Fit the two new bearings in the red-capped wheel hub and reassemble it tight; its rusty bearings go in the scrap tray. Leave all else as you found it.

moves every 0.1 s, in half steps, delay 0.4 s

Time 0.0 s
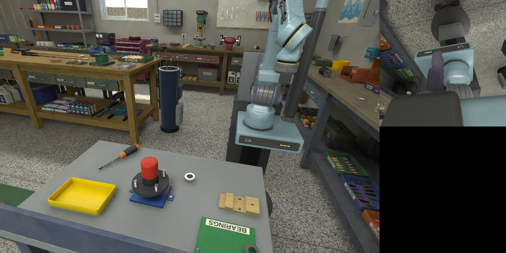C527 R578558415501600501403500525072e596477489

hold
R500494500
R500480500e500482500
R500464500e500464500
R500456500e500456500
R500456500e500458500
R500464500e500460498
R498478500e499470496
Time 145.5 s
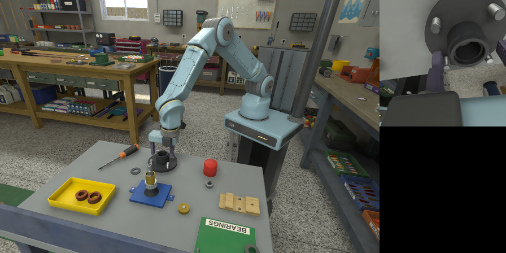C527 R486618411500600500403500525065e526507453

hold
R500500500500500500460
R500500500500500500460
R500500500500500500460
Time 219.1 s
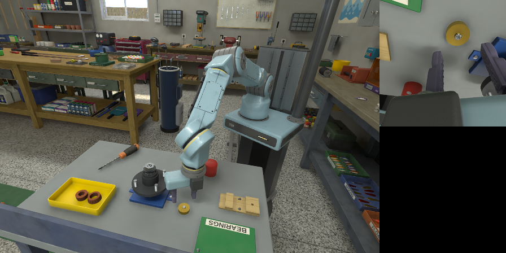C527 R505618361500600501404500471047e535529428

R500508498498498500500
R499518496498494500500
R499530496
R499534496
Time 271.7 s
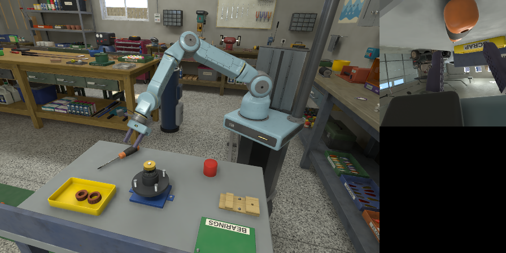C527 R438614432458573446582506443050e501521504

R595484452543438515500e564456422
R597490451541436514500
R597496451538434510500
R597500451536436508500
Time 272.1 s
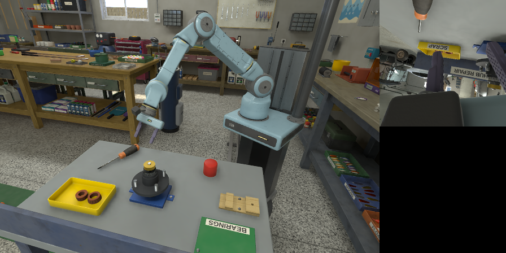C527 R454604423466583456594532487058e515503485

R598504455535434504500
R598506457533434503500
R599512459529434501500
R599514459526434500500
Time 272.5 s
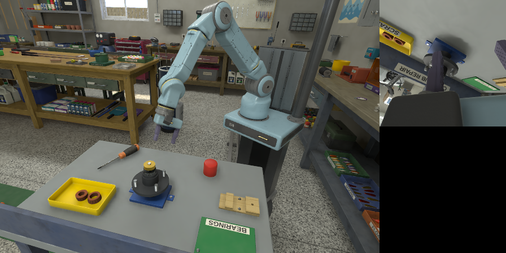C527 R475601413475591468582537543064e528495470

R599518461526432496500
R598522466523434494500e507516468
R590528471521438492500
R577530475517444491500
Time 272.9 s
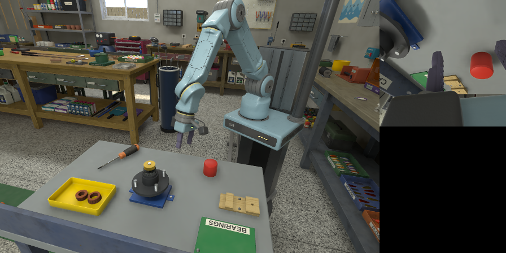C527 R497602403485597481548524584064e537493460

R550530484511460494500
R525524494507476495500
R510514498504490497500
hold
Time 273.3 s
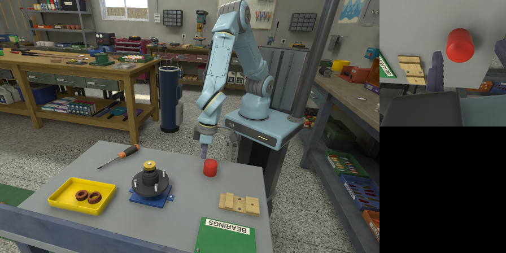C527 R518607396496600494500506600064e539496452

hold
hold
R500500500
hold
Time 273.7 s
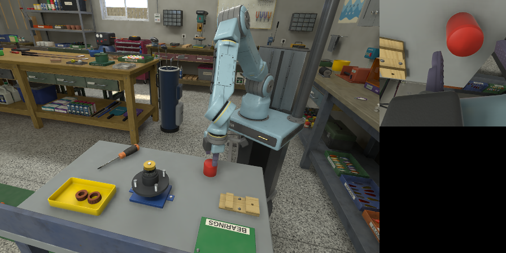C527 R525612394500600500479500598064e538500448

R500508500
R498526498
R498542498
R500548500
R501542504
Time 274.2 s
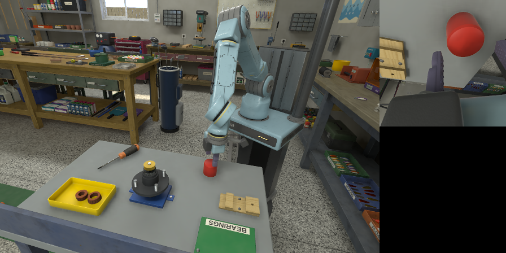C527 R526612394500600500480500598064e539500448

R497526509
R498512511
hold
hold
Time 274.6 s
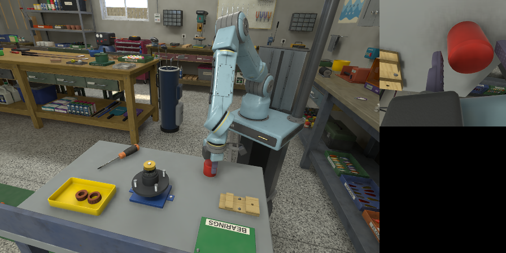C527 R525621394500600500479500598064e537504444

hold
R500500500500498500460
R500500500500498500460
R500500500500500500460
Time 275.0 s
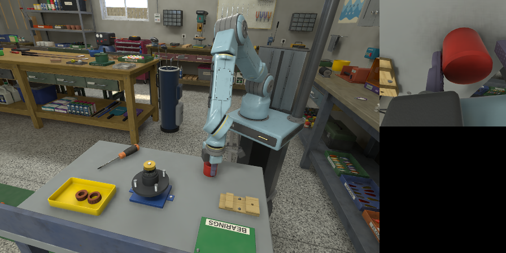C527 R525624395500600500480500598064e536506443

R500500500500500500460
R500500500500500500490
R500500500500500500490
R500500500500500500490
hold
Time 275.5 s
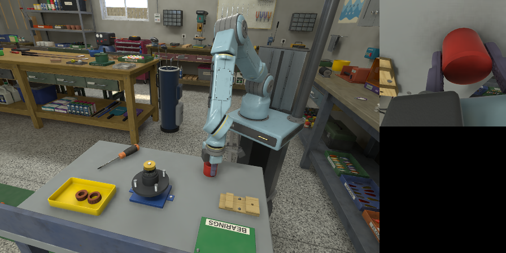C527 R525624395500600500479500598051e536506443

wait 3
R500482500500496500500
R500458500500490500500
R493430495500476500500
R482410489500462500500e494466548
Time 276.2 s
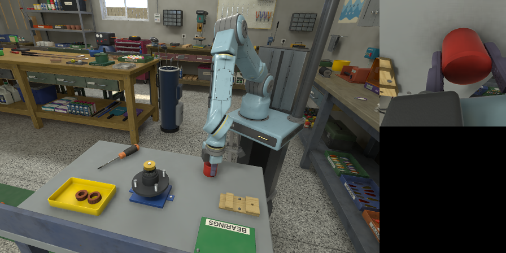C527 R525624395500600500479500598050e536506443

R465404482500456500500
R451410474500454500500
R440424465502454500500
R429434461502454500500
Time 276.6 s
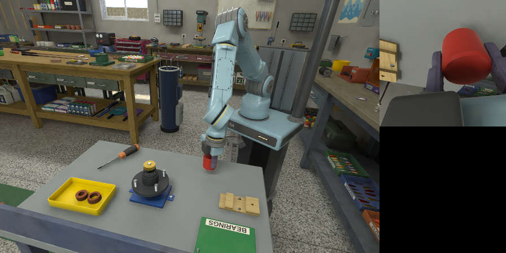C527 R524612394500600500466500594050e537501448

R420446460500456500500
R416456457500454500500
R416468457500454500500
R414476456500456502500
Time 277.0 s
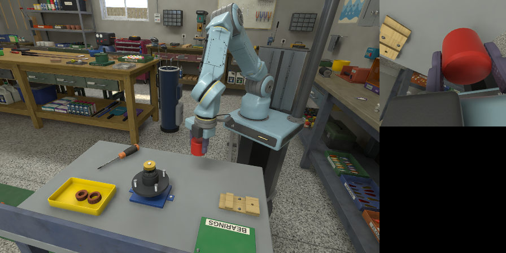C527 R512593388500600500436500576050e534498455

R423490462498462502500
R432504467498466500500
R445514475500472500500
R467522483500478502500
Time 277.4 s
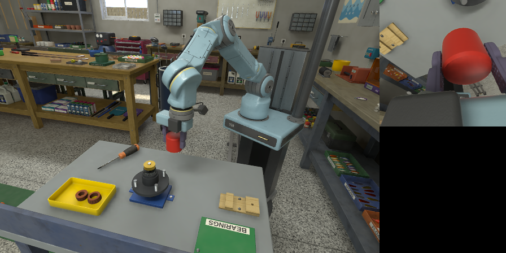C527 R494584378501600501413501550050e527508451

R485520492500486502500
R494510499
hold
hold
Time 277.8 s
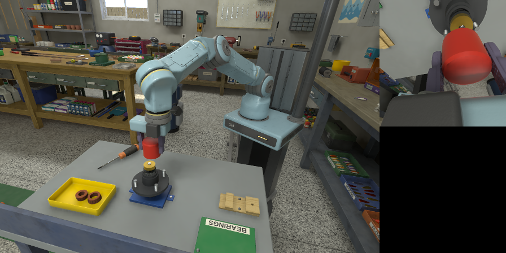C527 R480586372501600500404501528050e523523442

hold
R498512498
R498526498498500500500
R498542500
R500546500
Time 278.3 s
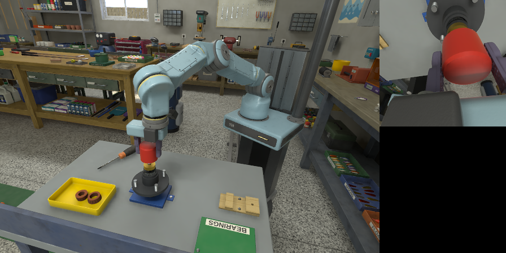C527 R479588371500600500403500524050e523527440

R500546500
R500542500e488520502
R498532500e488518504
R500526500
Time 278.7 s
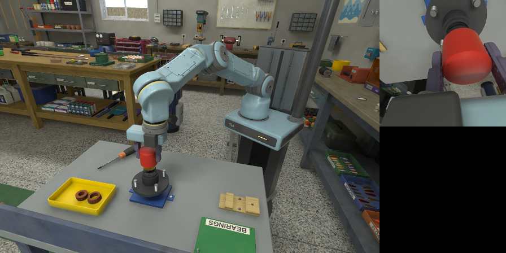C527 R479593371500600500403500524050e522528440

R500524500
R500532500
R500540498
R500546500
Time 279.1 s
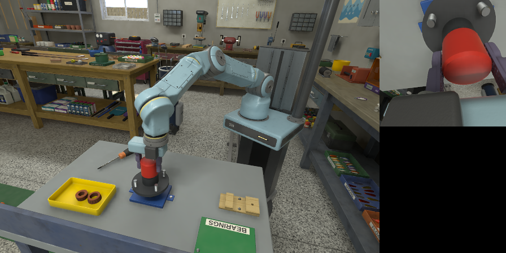C527 R479602371500600500403500524050e519533441

R500548500
hold
hold
hold
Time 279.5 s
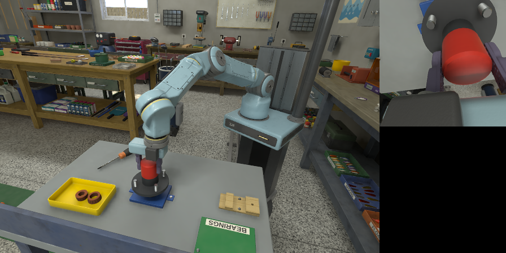C527 R479603371499600499403499524050e519533440

R500532500
R500518500
R500506500
R500494502
R502492502
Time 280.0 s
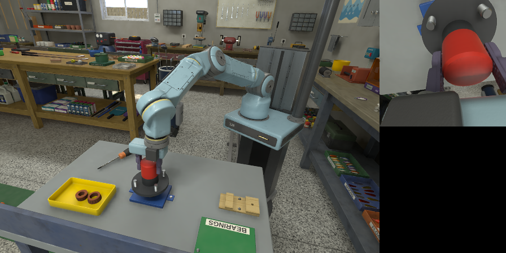C527 R479603371498600498403499524050e519533441

hold
hold
hold
R500494500
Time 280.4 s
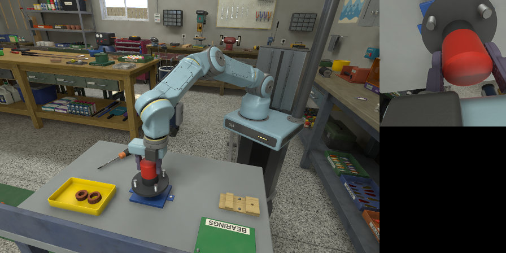C527 R479603371500600499403500524050e519533441

R500484500
R500480500
R500482500
hold
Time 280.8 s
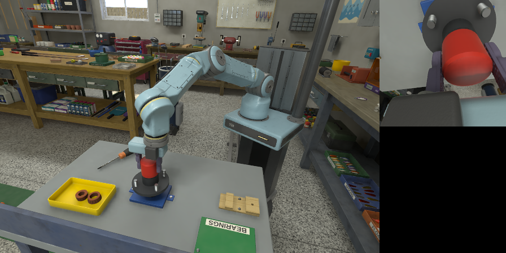C527 R479602371500600500403500524050e520532441

R500496500
hold
hold
R498508500
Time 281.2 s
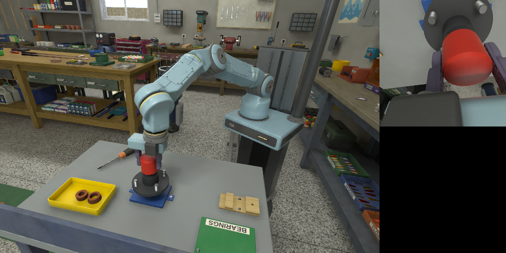C527 R479598371500600500403500524050e520530441

R498518498
R500524500
R500524500
R500524500
R500524500
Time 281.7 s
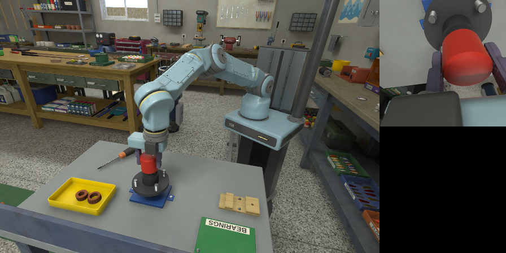C527 R479598371500600500403500524050e520530441

R500526500
R500534500
R500542500
R500550500
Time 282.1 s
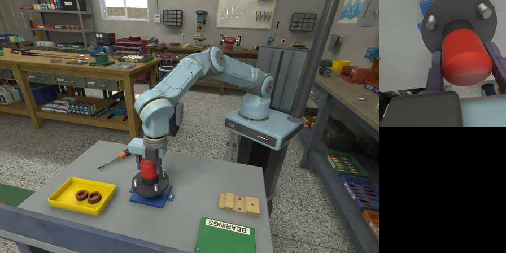C527 R479603371500600499403500524050e520533440

hold
hold
hold
hold
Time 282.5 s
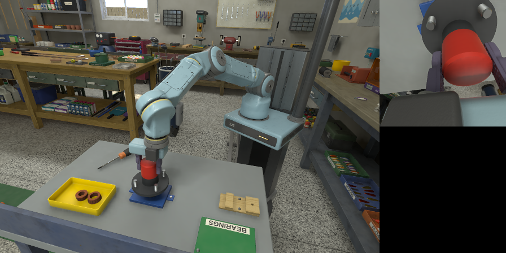C527 R479603371499600499403499524050e520533440

R500534500
R500526500
R500518502
R500512502
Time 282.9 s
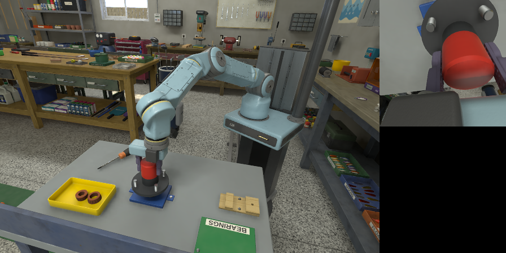C527 R479604371498600498403499524050e519533440

R500508502
R500504500
R500502502
R500500502
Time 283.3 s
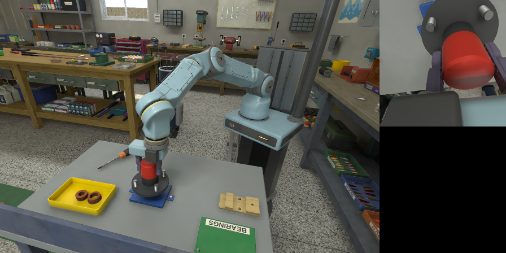C527 R479604371499600498403499524050e519533441

hold
hold
R500498500
hold
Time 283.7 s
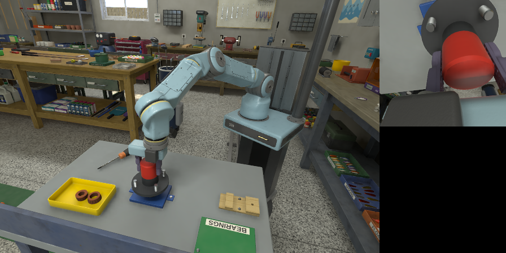C527 R479604371500600499403500524050e519533440

hold
R500502500500500500514
hold
hold
R500502500
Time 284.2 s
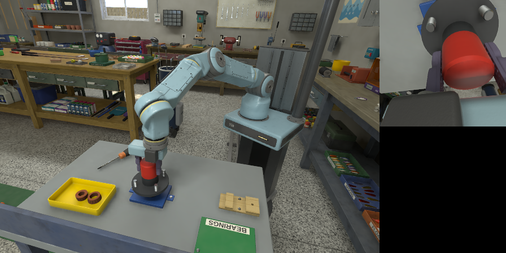C527 R479604371500600499403500524050e519533440

hold
hold
hold
hold
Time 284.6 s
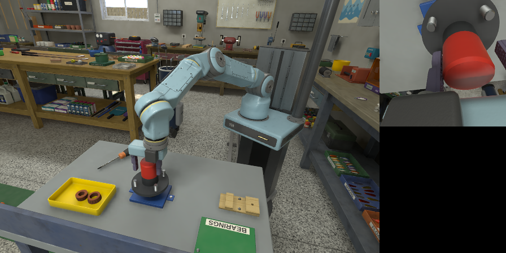C527 R479604371500600499403500524064e519533440

R506492499
R512480498
R510458498
R504438501
R507420507
R514416514e511452520
R527420530e510432539
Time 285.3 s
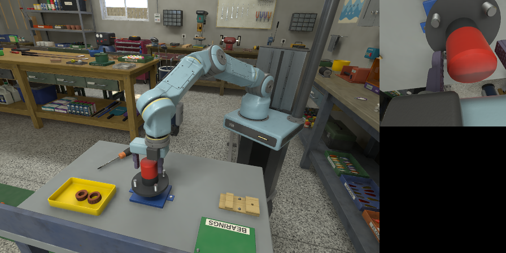C527 R480601371500600499403500524064e520531441

R537432540e514420550
R534452537
R522476525
R510492513
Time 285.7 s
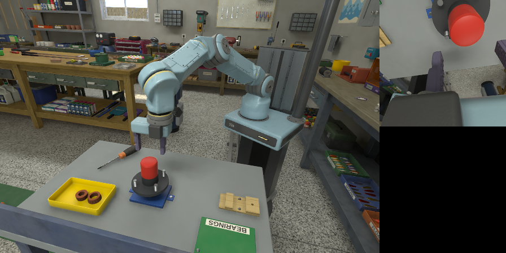C527 R483584373500600499403500524064e523522443

hold
hold
hold
hold
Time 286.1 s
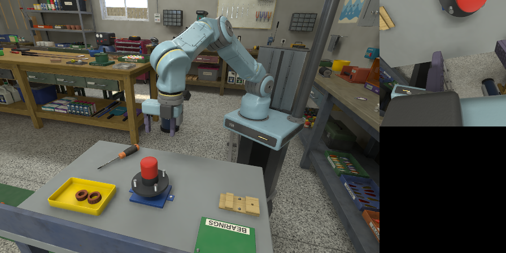C527 R489575380500600499403500524064e526509452

hold
hold
hold
hold
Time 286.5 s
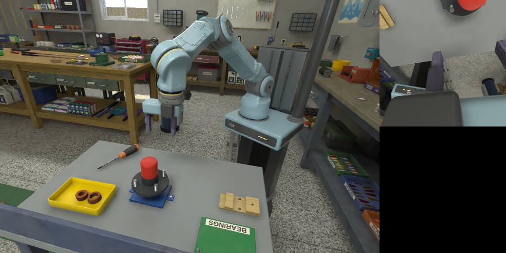C527 R489575380500600499403500524064e526508453

hold
hold
hold
hold
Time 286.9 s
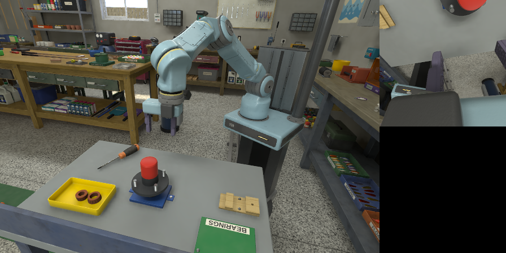C527 R489575380500600499403500524064e526508453

done
